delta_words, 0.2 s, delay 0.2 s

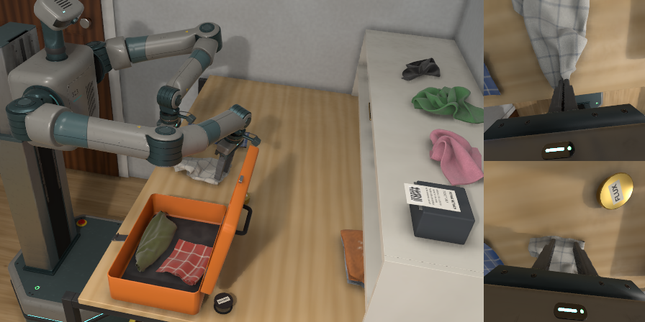R -8 1041 1413, -18 98 10, -46 0 -89, 46. L -204 1034 1477, -1 100 0, -18 0 -98, 2. Base. Camera 1068, 4 57 82, 100 -6 0

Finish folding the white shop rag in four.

R down 5 near 1 tipaway 0 L right 0 tipaway 0 close 2 B500500500
